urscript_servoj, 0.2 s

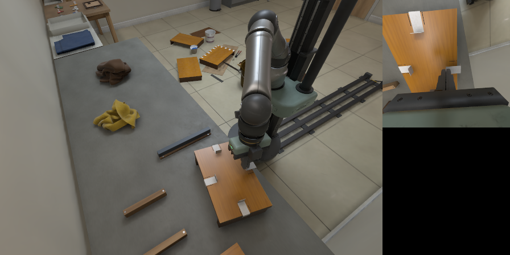R joints -16 46 35 65 -21 69 -30, 577 386 937, 3 13 -99, -97 23 0, 0. Torso joints 422. Base. Camera 867 578 1496, -30 -57 -76, -86 50 -4
servoj([-0.2762, 0.8086, 0.6111, 1.1298, -0.3738, 1.2086, -0.5171])
rq_move(255)
set_torso([0.422])
set_base([0.000, 0.000, 0.0000])

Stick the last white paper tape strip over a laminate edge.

servoj([-0.2861, 0.8221, 0.6026, 1.1157, -0.3773, 1.2186, -0.5085])
